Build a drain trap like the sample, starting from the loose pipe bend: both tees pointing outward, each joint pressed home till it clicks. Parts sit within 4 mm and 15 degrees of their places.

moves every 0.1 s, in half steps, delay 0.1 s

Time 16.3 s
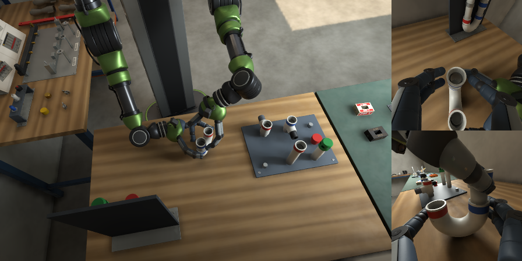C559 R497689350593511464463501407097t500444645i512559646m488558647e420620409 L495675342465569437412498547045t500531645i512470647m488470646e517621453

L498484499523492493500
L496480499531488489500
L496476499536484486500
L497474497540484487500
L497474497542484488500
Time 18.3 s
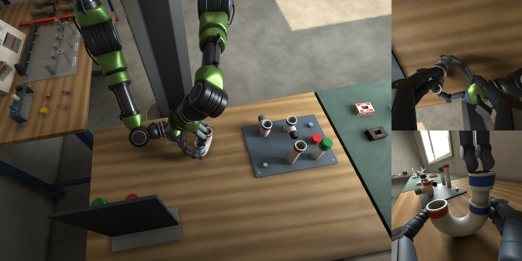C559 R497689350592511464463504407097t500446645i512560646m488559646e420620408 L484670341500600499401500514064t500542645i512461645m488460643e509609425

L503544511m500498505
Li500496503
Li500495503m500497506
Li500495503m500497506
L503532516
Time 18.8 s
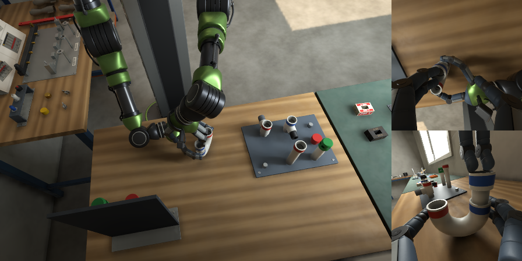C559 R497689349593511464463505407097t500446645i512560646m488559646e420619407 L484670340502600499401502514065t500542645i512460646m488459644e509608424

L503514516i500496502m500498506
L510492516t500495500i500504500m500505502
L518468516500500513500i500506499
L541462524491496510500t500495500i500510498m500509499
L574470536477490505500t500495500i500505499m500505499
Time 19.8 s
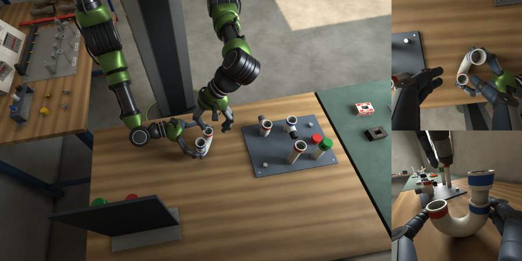C559 R497689350593511464463501407097t500446645i512560646m488559646e420620409 L508666352500597477400501503050t500533645i512467646m488467647e516619447

L624516559462482494500i500499500
L624516559462482494500t500503501
L624516559462482494500i500499500m500499500
L624518559462482494500
L625518557462482494500
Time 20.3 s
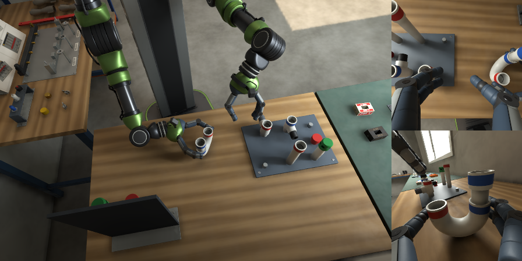C559 R497689350593511464463501407097t500446645i512560646m488559646e420620409 L535670363507587451401503490050t500534645i512467646m488467647e515623470

L625518557464482495500
L625518557464482495500
L622522552464482495500
L619528540464482495500
L600534517472486495500
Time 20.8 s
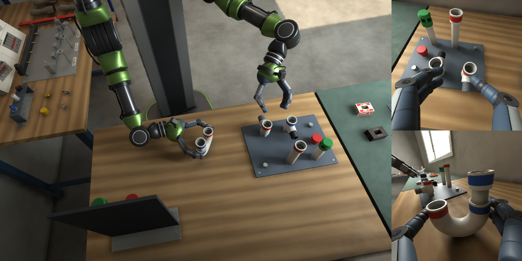C559 R497689350593511464463501407097t500446645i512560646m488559646e420620409 L562673374517570431403501477050t500534645i512467647m488467647e510623478

L568538490482490496500
L535532477
L512520481
hold
hold
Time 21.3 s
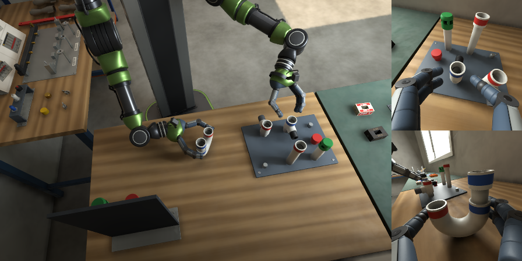C559 R498689350593511464463501407097t500446645i512560646m488559646e420620409 L573680372522563425404500472050t500534645i512467647m488467647e514623474

hold
L501508490
L505516478
L506524468503500499500
L506524468
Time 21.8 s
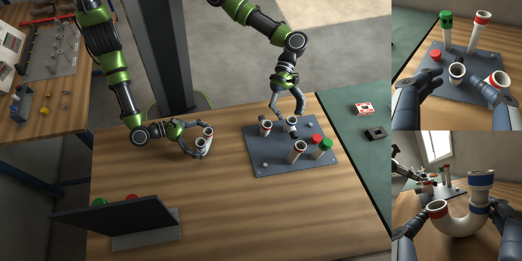C559 R498689350593511464463501407097t500446645i512560646m488559646e420620409 L574682370522563425404500471050t500534645i512467647m488467647e516623473

L503518478
hold
hold
Lt500496500i500504500m500504500
Lt500495500i500505500m500505500
Lt500495500i500505500m500505500
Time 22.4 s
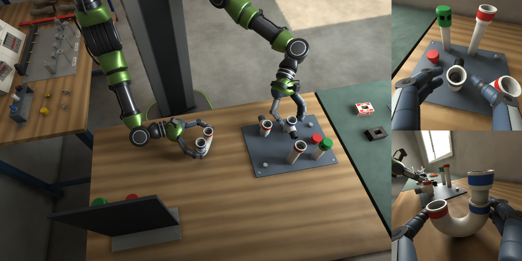C559 R498689350593511464463501407097t500446645i512560646m488559646e420620409 L575685366523563426404501471049t500533645i512467647m488467647e519623469

Lt500495500i500505500m500505500
Lt500495500i500505500m500505500
Lt500495500i500505500m500505500
Lt500495500i500505500m500505500
Lt500495500i500505500m500505500
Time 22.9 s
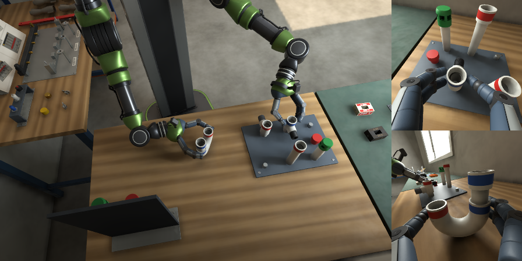C559 R498689350593511464463501407097t500446645i512560646m488559646e420620409 L575685366523563426404501471034t500526645i512475647m488475647e519623469

Lt500499500i500505500m500505500
Lt500495499i500503499m500504499
Lt500487495i500509497m500509497
Lt500479492i500514495m500514495
L500496500t500478491i500516494m500516494
L500480500i500517494m500517494
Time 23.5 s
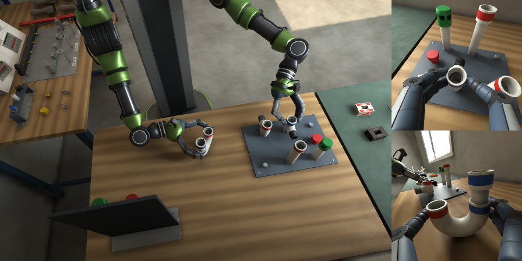C559 R498689350593511464463501407097t500446645i512560646m488559646e420620409 L575685366523563426404501471027t500522645i512478647m488478647e519623469

L500458500
L497430501
L494406500
L480392498500504500500
L464388493500508500500
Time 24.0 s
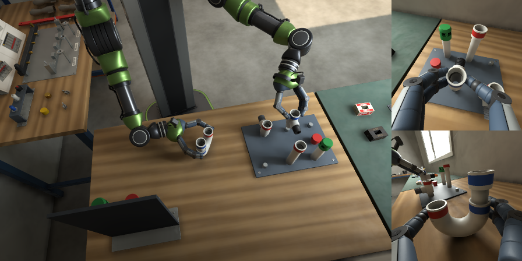C559 R498689350593511464463501407097t500446645i512560646m488559646e420620409 L574673366522563426404501471027t500522644i512478646m488478647e517623471

L437408486500516500500
L410434480502524501500
L390462475502530501500
L381480472504532501500
L379490472504532501500
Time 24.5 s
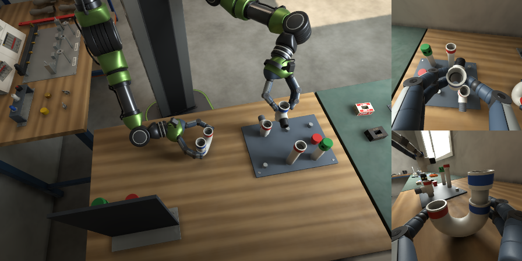C559 R498689350593511464463501407097t500446645i512560646m488559646e420620409 L558657362512565424401501486027t500522644i512478646m488478647e515623473

L377494471502532501500
L377494471502532501500
L377490471501532503500
L379484472503532503500
L385480474504532501500
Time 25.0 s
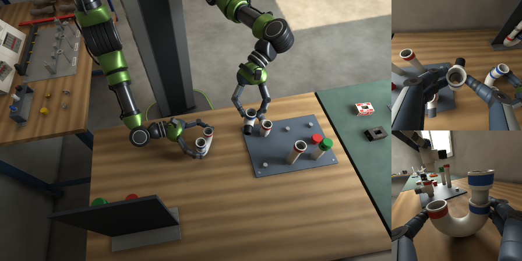C559 R498689350593511464463501407097t500446645i512560646m488559646e420620409 L532656356494566425400501508027t500522644i512478646m488478647e514623473

L402480477502526501500
L425484484502520501500
L456490492
L480494498
hold
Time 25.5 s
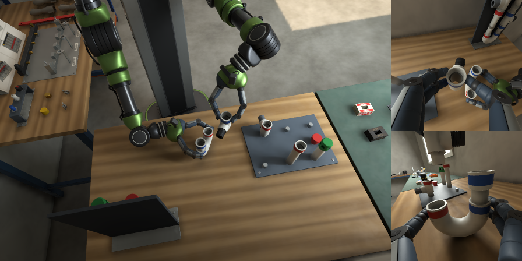C559 R497689350593511464463501407097t500446645i512560646m488559646e420620409 L515653352483568429403500524027t500522644i512478646m488478647e515623469

hold
hold
L487498494
L471498486
L447500475498498499500
L431500467497496501500
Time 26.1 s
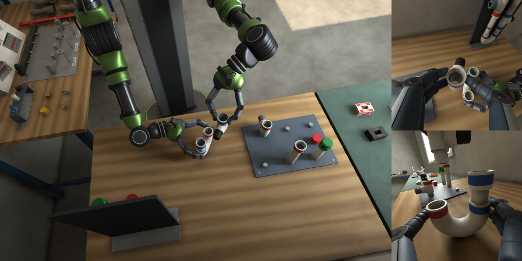C559 R498689350593511464463501407097t500446645i512560646m488559646e420620409 L512652350482568429403500524027t500522644i512478646m488478647e515623469

L420500462497496501500
L420500462497496501500
L436506471498496499500
L455514482
L477520493
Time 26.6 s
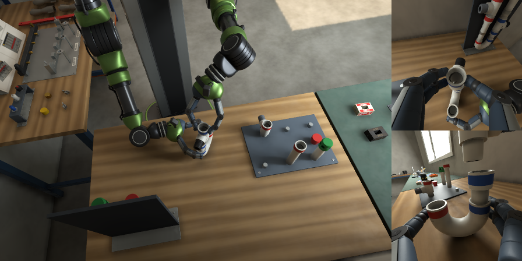C559 R497689350593511464463501407097t500446645i512560646m488559646e420620409 L497653342485567427402500521027t500522644i512478646m488478647e514623465

L490522499
L497522501t500481493m500518493
L499522502
hold
hold
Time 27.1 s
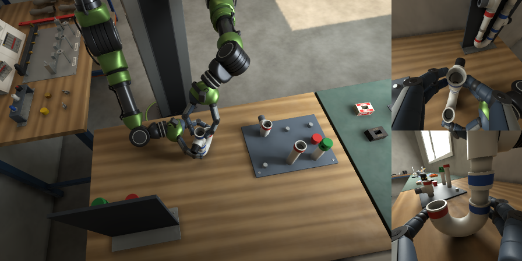C559 R497689350593511464463501407097t500446645i512560646m488559646e420620409 L495658341485567427402500521027t500522645i512478646m488478646e514623465

hold
L499500502
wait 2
L499506502
L499512502t500485496i500513496m500514496
Lt500495499i500505499m500505499
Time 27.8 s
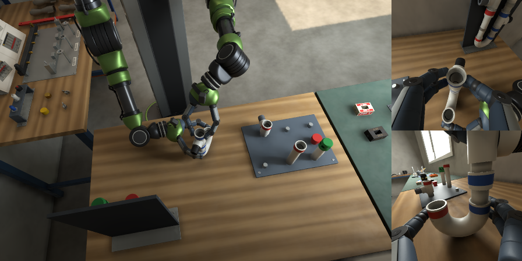C559 R497689350593511464463501407097t500446645i512560646m488559646e420620409 L495659341485567427402500521027t500522645i512478646m488478646e514623465

Rt500540495i500461499 Lt500501500i500499500m500499500
L499500502t500502499i500498500m500498500
Lt500503500i500497500m500497500
Lt500503500i500496500m500496500
Lt500505501i500495500m500495500
hold
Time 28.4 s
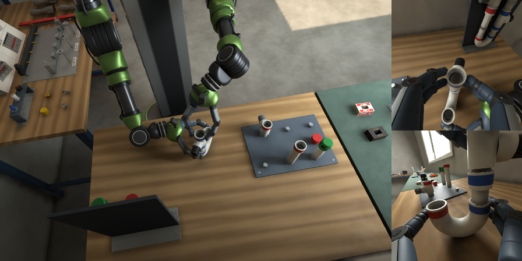C559 R497689350593511464463501407097t500446645i512560646m488559646e420620409 L495661341485567427402500520034t500526645i512475647m488475647e514623465

Li500498500
hold
L499498502502500501500t500504500i500497500m500497500
L500496500506500500500t500512500i500488500m500488500
L500492500513498498500t500512500
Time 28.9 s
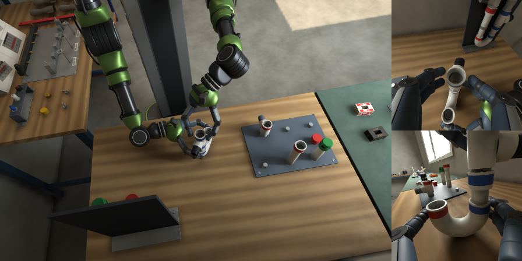C559 R497689350593511464463501407097t500446645i512560646m488559646e420620409 L495661341485567428402500521044t500531646i512470647m488470647e514623465

L499484497524498497500
L499478497533498496500
L499474497540498494500
L499474497544498493500
L499472496544498493500
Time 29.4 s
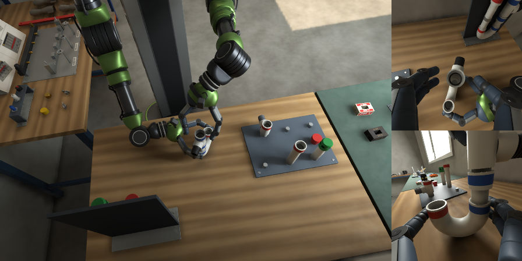C559 R497689350593511464463501407097t500446645i512560646m488559646e420620409 L494657341488581442402498519065t500542646i512460647m488459647e514622457

L499472496544498493500
L497474497544498493500
L490476497546498494500
L477482499546498494500
L464486501544498493500
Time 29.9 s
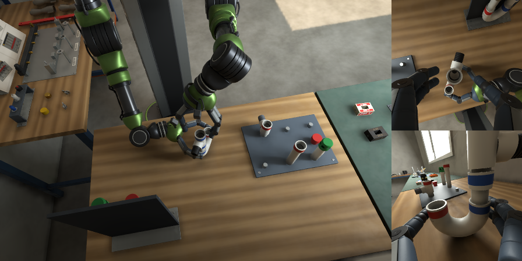C559 R497689350593511464463501407097t500446645i512560646m488559646e420620409 L494653341492596472401497517065t500542646i512460647m488459647e514617440

L455492502542498493500
L453498504538498493500
L463510503528498496500
L475522505518498497500
L488532505
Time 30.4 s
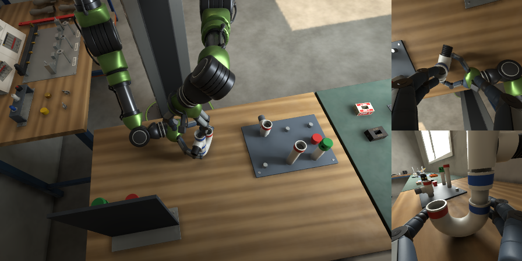C559 R497689350593511464463501407097t500446645i512560646m488559646e420620409 L485653341497600499401497515065t500542646i512460647m488459647e510610426

L495536503
L499544504
L500552506
L502550507i500498501
L503548509m500498503
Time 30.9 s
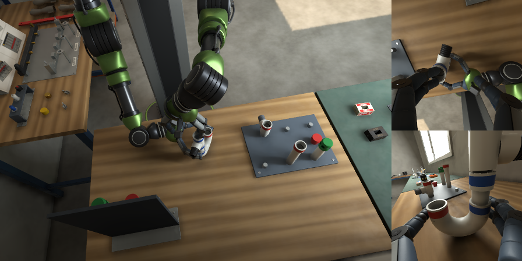C559 R497689349592511464463504407097t500446645i512560646m488559646e420620408 L484656340500600499401500514064t500542646i512461645m488461644e509608424

L505546512i500496502
Lm500497505
Li500495503m500497505
Li500495503m500496506
L506534514i500495503
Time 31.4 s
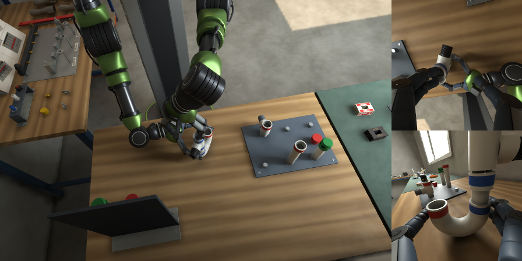C559 R497689349593511464463505407097t500446645i512560646m488559646e420619407 L484656340503600499401503514065t500542646i512460645m488459644e508608423

L506516514
L510492514502500513500t500495500i500504501m500506503
L519468512498498512500i500511500m500512501
L544462512488494511500t500495500
L583472510475488507500t500495500i500505499m500505499
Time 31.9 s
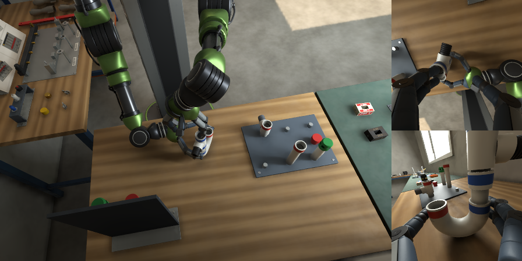C559 R498689349593511464463502407097t500446645i512560646m488559646e420620409 L486653341500600499401500514059t500538646i512462647m488463648e509609424

L615494514464484501500i500502499m500502499
L634510515459482497500t500490498i500506498m500507498
L638514515457480497500t500499500i500501500m500501500
L638516515458480495500
L637518512456480494500
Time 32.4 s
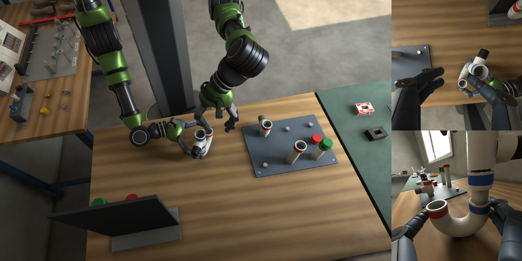C559 R497689350593511464463501407097t500446645i512560646m488559646e420620409 L511653343501596473400501502046t500531645i512468646m488469646e517617440

L636518514456480494500
L636518514456480494500
L639518513456480494500
L639520513458480495500
L639520513458478495500
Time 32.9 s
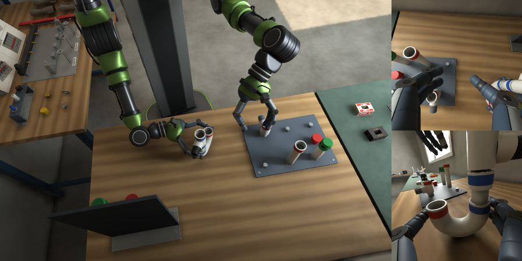C559 R497689350593511464463501407097t500446645i512560646m488559646e420620409 L540656345510583445401502486050t500534646i512467647m488467647e520621456

L634524507458478493500
L629528497460480494500
L605536485468484494500
L570538470
L535532469
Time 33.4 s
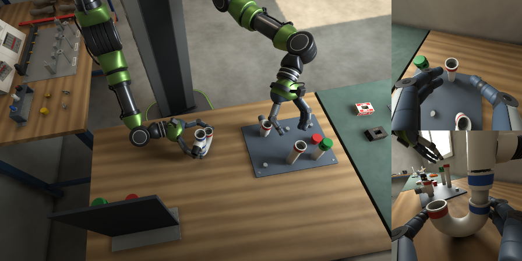C559 R498689350593511464463501407097t500446645i512560646m488559646e420620409 L567662343521565426404500473050t500534646i512467647m488467647e523622461

L513518479496498499500
hold
hold
L497498501500500500500
hold
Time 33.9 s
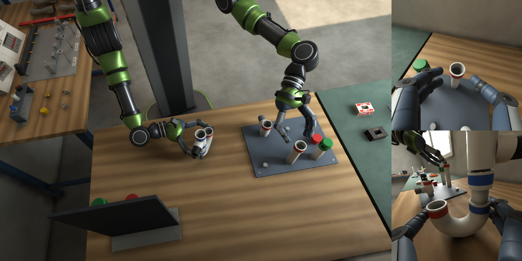C559 R498689350593511464463501407097t500446645i512560646m488559646e420620409 L570665340522562425404500471050t500534646i512467647m488467647e525621457

L501502498
L503510490
L505518478
L505524472
L506524468503500499500
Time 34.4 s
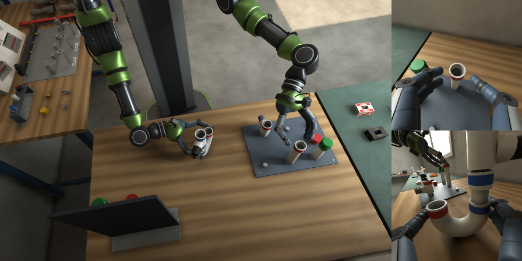C559 R498689350593511464463501407097t500446645i512560646m488559646e420620409 L571667338522563425404500472050t500534646i512467647m488467647e526620456

L503518478
hold
L498502499500500500500
Lt500496500i500504500m500505500
Lt500495500i500505500
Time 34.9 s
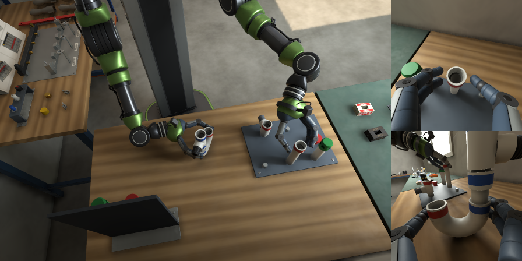C559 R498689350593511464463501407097t500446645i512560646m488559646e420620409 L571670334522563426404500472050t500534646i512467647m488467647e529619451

Lt500495500i500505500m500506500
Lt500494500i500505500m500506500
Lt500494500i500505500m500506500
Lt500494500i500505500m500506500
Lt500494500i500505500m500506500
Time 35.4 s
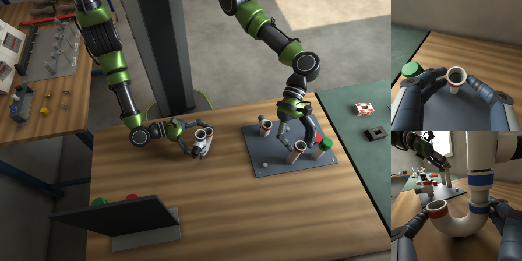C559 R498689350593511464463501407097t500446645i512560646m488559646e420620409 L571670334522563426404500471034t500525646i512474647m488476647e529619452

Lt500497500i500505500m500501500
Lt500500499i500506500
Lt500491497i500506498m500508498
Lt500483493i500511496m500514495
Lt500479492i500513495m500516494
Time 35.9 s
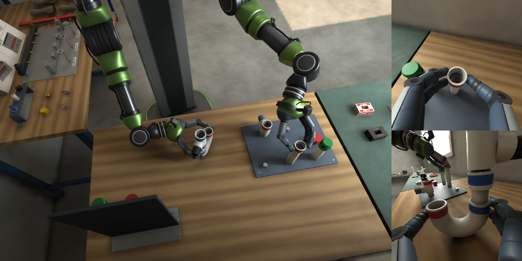C559 R498689350593511464463501407097t500446645i512560646m488559646e420620409 L571670334522563426404500471029t500523645i512478647m488478647e529619452

L499496502t500484495i500511497m500513496
L499480502i500511496
L495462503t500485495m500514496
L474448510t500484495i500512496
L446442518502500501500
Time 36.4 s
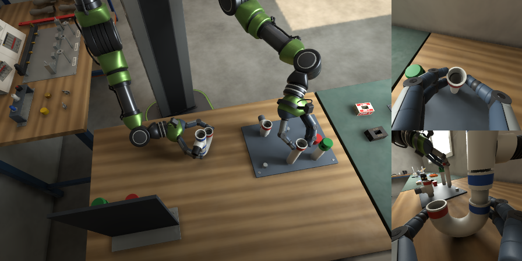C559 R498689350593511464463501407097t500446645i512560646m488559646e420620409 L571666334522563426404500472027t500522645i512478646m488478647e528619452

L417448528t500484494m500515495
L396456536504500501500t500482493i500514495m500516494
L386464541t500480492i500516495m500518494
L382466542504500501500t500479492
L382466542
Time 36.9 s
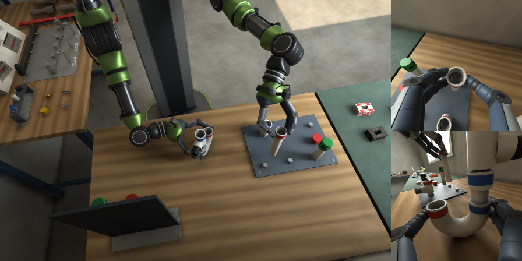C559 R497689350593511464463501407097t500446645i512560646m488559646e420620409 L552657341522565427404501471027t500521645i512478646m488478647e520622462

L382466540504500501500t500480492i500516494
L384466541
L384466541504500501500
L382468542
L382468542504502501500
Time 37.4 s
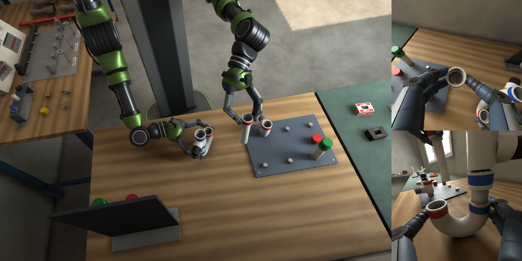C559 R497689350593511464463501407097t500446645i512560646m488559646e420620409 L527650349522567430404501471026t500521645i512478646m488478647e513623476

L384476543
L389486540503502503500
L407500533501500503500
L431510526
L459512516
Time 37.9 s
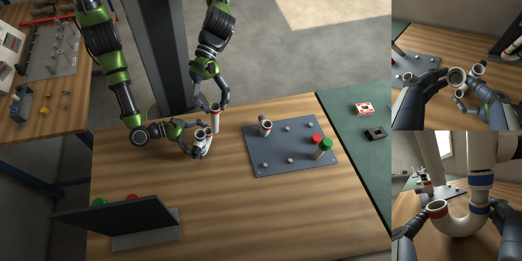C559 R497689350593511464463501407097t500446645i512560646m488559646e420620409 L504647357521569431404501471026t500521645i512478646m488478647e514623485

hold
L492502504
hold
hold
hold
L500508500506502502500
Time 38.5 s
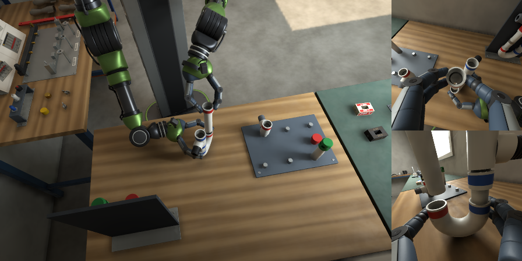C559 R497689350593511464463501407097t500446645i512560646m488559646e420620409 L501649358521569431404500471026t500521645i512478646m488478647e515623487

L503516499511500504500
L503524499511500504500
L500526500508500502500
L499528502
L499524502
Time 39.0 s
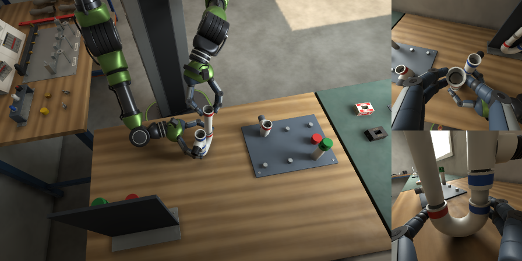C559 R497689350593511464463501407097t500446645i512560646m488559646e420620409 L501653358520573435404500472026t500521645i512478646m488478647e514623485

L499518502
hold
L499502502
hold
hold
L499506502
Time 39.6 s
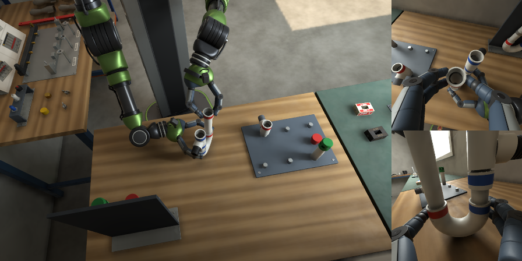C559 R497689350593511464463501407097t500446645i512560646m488559646e420620409 L501656358519574435404500472026t500521645i512478646m488478647e514623485

L499512502t500485495i500513496m500514496
Lt500495499i500505499m500505499
L499506502t500501500i500499500m500499500
Lt500502500i500498500m500498500
Lt500503500i500497500m500497500
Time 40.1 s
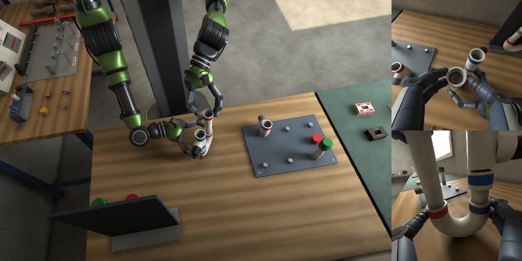C559 R497689350593511464463501407097t500446645i512560646m488559646e420620409 L501657358519573435404500472030t500523645i512477647m488476647e514623485

Lt500504500i500496500m500496500
Lt500506500i500495500m500495500
Li500497500
Li500498500
Lm500500499
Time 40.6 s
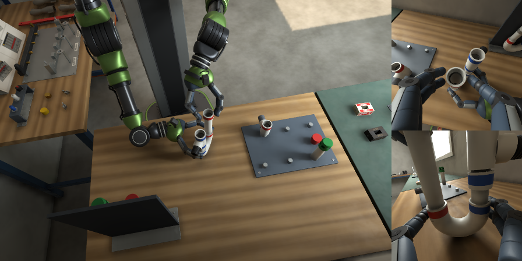C559 R497689350593511464463501407097t500446645i512560646m488559646e420620409 L501658358519574435404500472042t500530645i512471647m488471647e514623485

L499498502502500501500t500504501i500496500m500496500
L499494502508500502500t500512501i500488500m500488500
L500490500513500504500t500512500
L501482498523500507500
L501478496532500510500
L501472496540500513500t500501500
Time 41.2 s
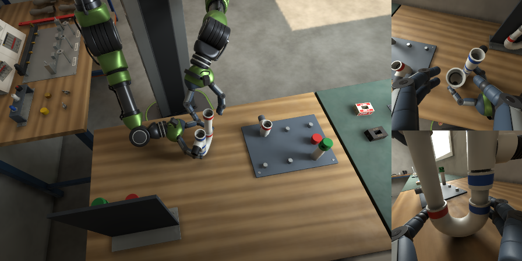C559 R497689350593511464463501407097t500446645i512560646m488559646e420620409 L501656358518578440404500472064t500541646i512461647m488460647e514623482

L503470497543500516500i500499500
L503470497545500517500
L499472496546500515500
L490476493546500515500
L478480489544500514500
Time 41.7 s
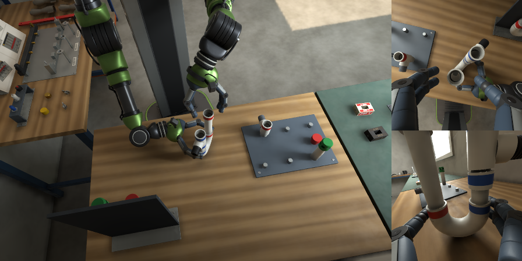C559 R497689350593511464463501407097t500446645i512560646m488559646e420620409 L501651357508594467404498472066t500542645i512459647m488459647e513623464

L463486484544502514500
L453492483540502513500
L459506485530500510500
L470520490519500506500
L484532497510500503500
